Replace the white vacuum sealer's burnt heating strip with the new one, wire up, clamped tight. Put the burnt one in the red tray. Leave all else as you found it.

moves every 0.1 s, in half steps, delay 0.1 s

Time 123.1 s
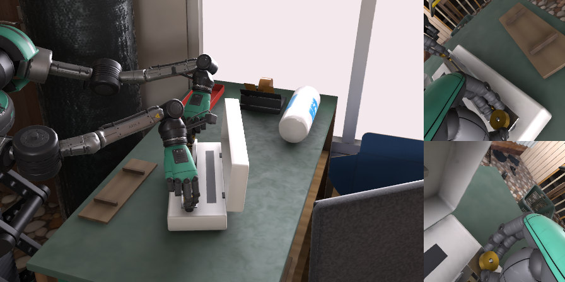C530 R485687500500600500527500404020t514528625i525564626m506562625r490543556l478541551e404641480 L484687579500600500534500594020t516471624i524435626m505437626r490458556l478458551e416654614

R498500501501506502500t500499500i500502500m500502500 L499496503t500502500i500499500m500499500
R500498500501504502500t500498500i500502500m500503500 L499496503501504502500t500503500i500498500m500498500
R500498500500496500500t500495500i500506500m500506500r500500501l500499501 L498498501501498502500t500506500i499495499m500493499r500500501l500501501
R500498500500458500500t501495499i499507499m500507500r500499502l501497503 L498498501502460499500i499494499m501492499r500502503
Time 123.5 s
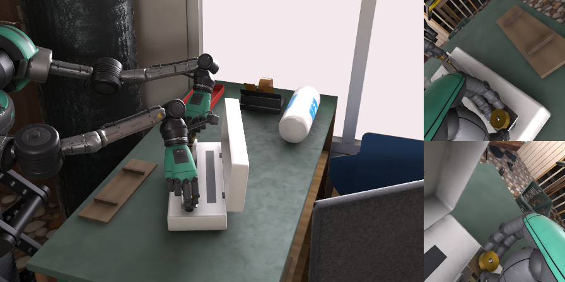C530 R485687500500600500524501403025t513526625i525566626m506565625r490542556l478541551e404641482 L484686579500600500537500593026t516474624i525432626m505434626r490459556l478458551e417653614

R500498500500416500500r500499506l500498505 L498500501502416499500t499503500i499497499r500501506l501502505
R499498498500392500500t501499500i499502500r500499504e465506383 L496498502500390500500i500499500m501498500r500501504l501501504
R497498499502384499500m501501500l500500502 L496498502500382500500r500500503l501502504e433580553
R500498500502380499500r500500502l501500502 L498498501500380500500m500501500r500500502l500501504
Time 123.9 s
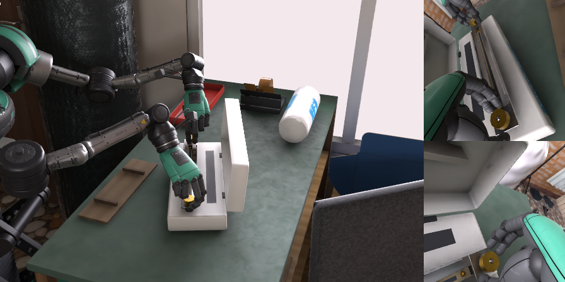C530 R485687500500600499573500432036t514522624i524572625m506571625r490541561l478539556e401642467 L484687580500600501480499598035t515478624i524428625m506427625r490460562l479460555e409665623

R500500500502380499500 L497498499500382500500i500501500r500500502l500500504
R502500499502386499500r500500502 L497498499500388500500r500500502l500500502
R502498499503392501500r500500502l500500502e475494460 L499500498500394500500r500500502
R502498499504396498500r500500502 L501500497500398500500r500500502
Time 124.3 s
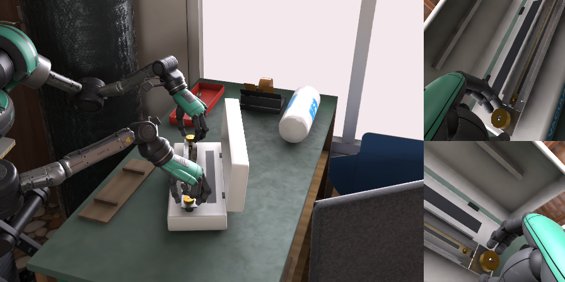C530 R485687500499600499599501516035t515522625i523572626m507571625r490541564l479539558e391643449 L483686580500600500410499545035t515478624i524428625m506428625r490460564l478461559e398677628

R503496501504400498500r500500502 L498500496500400500500
R502498499504400498500t500505500i500495500m500497501r500499502l500500501 L498500496500400500500t500497500i500503500m500504500
R501498502502398499500t500506500i500494500m500496501 L499500498503398501500t500496500i500504500m500505500
R501500502502402499500t500506500i500494500m500495500 L499502498503402501500i500504500m500505500l500500501
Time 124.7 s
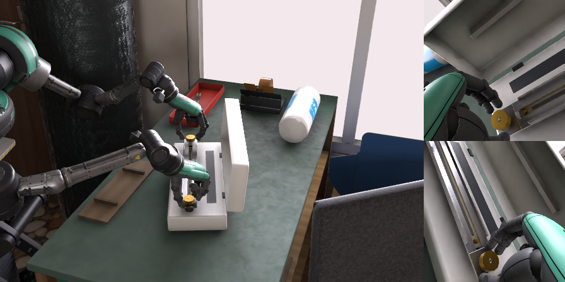C530 R485687500500600500571500570031t515524625i523569626m507570626r490540566l479539559e392644450 L483687579500600499401500484031t515477624i524430625m506430625r490460566l478461559e398679623

R502502504502434499500t500505500i500494500m500494500 L499502498503436501500t500497500i500504500m500505500
R501500502502474499500t500505500i500494500m500494500 Lt500497500i500504500m500505500
R498500501500498500500t500500499m500494500 L500500500501498502500t500500501i500504500m500505500
R498500501500506500500i500499499m500494499 L499498498501504502500t500502500i500504500m500505500
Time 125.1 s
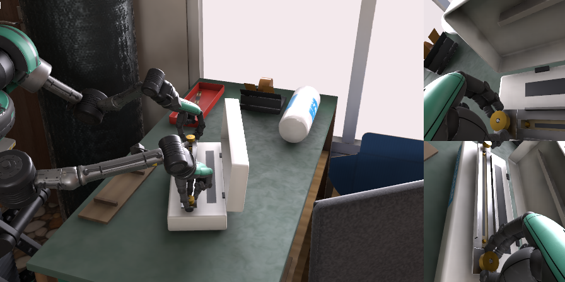C530 R485687500500600500540500592022t515527625i524564626m507563626r490540566l478539559e398644460 L483687579501600500414500449023t515474624i524435625m506437625r490460566l478461560e402679613

R500500500498506501500t501509498i500495498m500497498r500500499 L499500498501506502500t500499500i500499500m500501500
R499500498497510499500t502517497i499493498m499496498r500500497l501501498 L497500499500510500500t501493498i499502499m500502498l501499499
R497498499497538499500t502518496i499493498m499496498e478498462 L498500501500538500500t501486497i499505498m500505497r500500497l501500497
R497500499500574500500t502516496m500495498r500500497l501500497 L499498503500574500500l501500497
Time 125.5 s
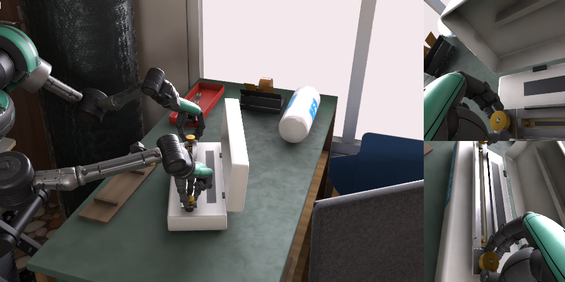C530 R485688500500600499546501589020t514528625i524563626m506562625r490540564l479539558e397644459 L483687579500600500411500455021t515473624i524435625m506438625r490460566l479461559e402679614

R497500499500594500500i499492498r500500497l500500498 L499498503498594501500t500490498r500500497l501500497
R498500501500598500500i498491497m500494497r500500497l500500498 L499498503498598501500t500488497i499506498m500506498r500500497l501499497
R498500501500600500500t504517495i498489497m499492497r500500497l500500498 L501498502497600499500t500486496i499509498m500507497r500500497
R498500501500604500500t505519494m499491496r500500497l500501498 L501498502497604499500m500508497r500500497l500500498
